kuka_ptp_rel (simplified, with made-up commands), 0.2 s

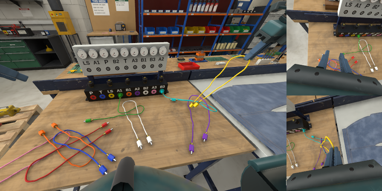R joints 122 74 -86 80 91 -105 4, 453 -509 330, 35 0 -93, 4 -100 1, 3. L joints 142 78 -113 109 100 -80 17, 458 364 301, 54 -15 -83, -26 -97 1, 32. Torso joints 336. Base. Camera 114 -13 454, 77 -11 -63, -15 -99 0

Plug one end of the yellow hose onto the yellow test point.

R: PTP_REL {A1 0.79, A2 -0.97, A3 1.30, A4 -0.72, A5 1.27, A6 -0.97, A7 0.21}
R: GRIP(0.2)
